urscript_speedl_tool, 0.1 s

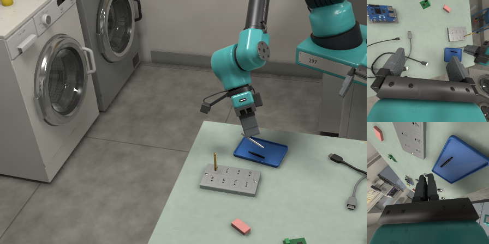R 114 855 1076, 24 80 -55, 4 56 83, 5. L 370 731 1006, -51 72 -47, -79 -19 57, 94. Camera 947, -5 60 80, 100 8 0

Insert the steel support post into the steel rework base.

speedl(in_tool([0.082, -0.083, 0.033, -0.05, 0.62, -0.87]), a=5) # right
rq_move(254) # right
speedl(in_tool([0.000, 0.001, 0.000, 0.00, 0.00, 0.00]), a=5) # left
rq_move(0) # left
